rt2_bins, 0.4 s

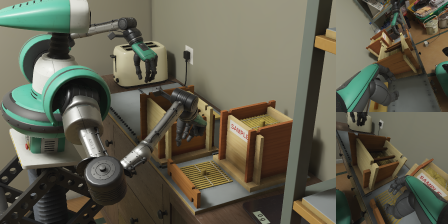R 373 -263 157, -15 19 -97, 85 52 -2, 32, tips 15 24 124, 24 71 125, 6 71 125, -10 40 66, -22 39 59. L 414 152 228, -1 0 -100, -37 93 0, 27, tips 15 -26 125, 24 -67 126, 6 -68 126, -10 -40 66, -21 -39 59. Base. Camera -235 -1419 842, 39 82 -41, 90 -43 0

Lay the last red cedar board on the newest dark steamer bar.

0 113 98 112 136 137 73 171 128 128 128 128 128 128 128 128 128 128 128 128 128 128 128 128 128 128 128 128 128 183 128 128 128 128 128 128 128 128 128 128 128 128 128 128 128 128 128 128
